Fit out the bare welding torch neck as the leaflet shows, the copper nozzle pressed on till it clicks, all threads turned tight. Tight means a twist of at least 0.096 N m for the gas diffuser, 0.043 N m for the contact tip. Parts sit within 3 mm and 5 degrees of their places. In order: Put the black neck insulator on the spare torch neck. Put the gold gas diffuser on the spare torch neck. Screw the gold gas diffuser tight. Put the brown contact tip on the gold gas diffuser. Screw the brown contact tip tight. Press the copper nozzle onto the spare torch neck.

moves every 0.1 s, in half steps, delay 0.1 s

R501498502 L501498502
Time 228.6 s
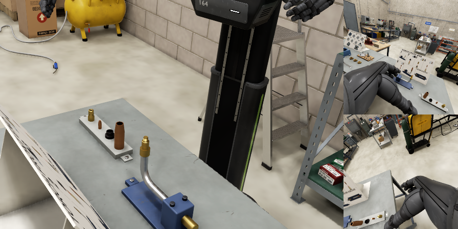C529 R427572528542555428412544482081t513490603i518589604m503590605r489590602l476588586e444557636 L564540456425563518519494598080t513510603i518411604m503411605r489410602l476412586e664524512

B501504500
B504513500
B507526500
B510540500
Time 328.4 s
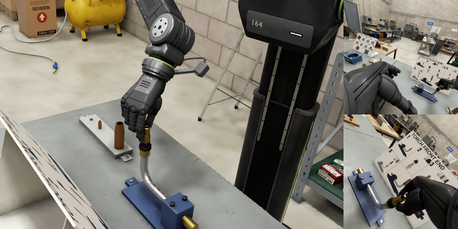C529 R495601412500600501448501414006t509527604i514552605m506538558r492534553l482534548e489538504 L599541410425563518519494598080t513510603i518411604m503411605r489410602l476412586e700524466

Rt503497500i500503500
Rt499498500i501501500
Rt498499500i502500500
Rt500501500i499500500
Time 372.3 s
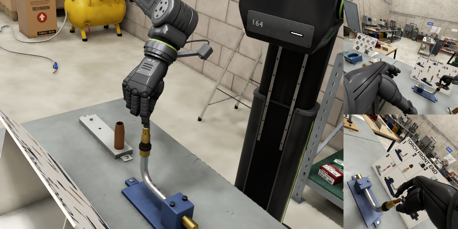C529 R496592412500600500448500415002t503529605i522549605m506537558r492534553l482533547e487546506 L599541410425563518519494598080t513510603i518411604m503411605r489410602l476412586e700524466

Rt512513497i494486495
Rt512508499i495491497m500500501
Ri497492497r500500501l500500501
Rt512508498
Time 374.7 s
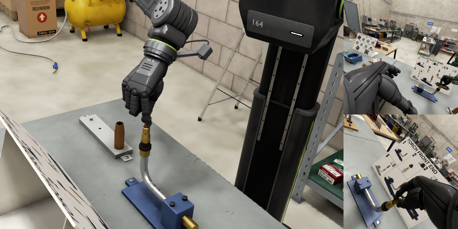C529 R495592412500600500448500415000t507536604i522542604m506538561r492533555l482533549e487546506 L599541410425563518519494598080t513510603i518411604m503411605r489410602l476412586e700524466

Rt511509496
Rt510512495
Ri498488494
Rt510514495
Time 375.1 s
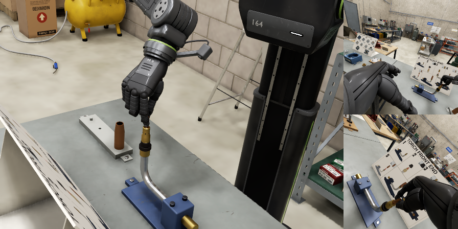C529 R495593412500600500448500415000t508533604i518544605m506538561r492533555l482533549e487546506 L599541410425563518519494598080t513510603i518411604m503411605r489410602l476412586e700524466

Ri499487494
Rt510515494
Rt507496500i498504500
Rt507493500i497507500
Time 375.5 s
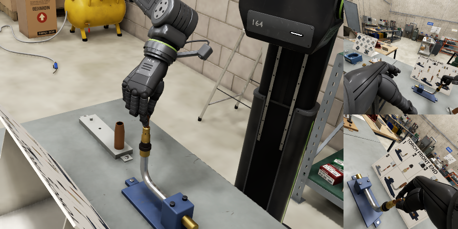C529 R496593412500600500448500415000t508533604i516546605m506538561r492533555l482533549e487546506 L599541410425563518519494598080t513510603i518411604m503411605r489410602l476412586e700524466

Rt505494500
Rt498497500i502503500
Rt492501500i507499500
Rt489504500i509496500
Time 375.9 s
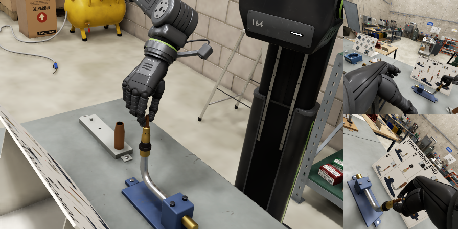C529 R496592412500600500448500415006t513526604i514552605m506538561r492533555l482533549e487546506 L600540410425563518519494598080t513510603i518411604m503411605r489410602l476412586e700524466

Rt493506500i507495500
Rt500508500i501493499
Rt508511499i496489497
Rt511513497i494486495
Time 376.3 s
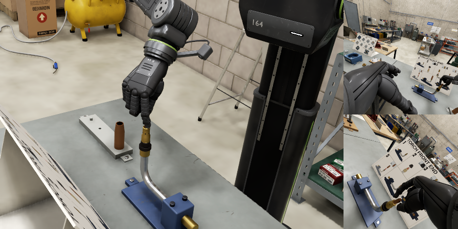C529 R496592412500600500448500415000t504531604i522547605m506538561r492533555l482533549e487546506 L599541410425563518519494598080t513510603i518411604m503411605r489410602l476412586e700524466

Rt512507499i496491497
Rt512508498
Rt512509497i499492496
Rt511511496i498490495
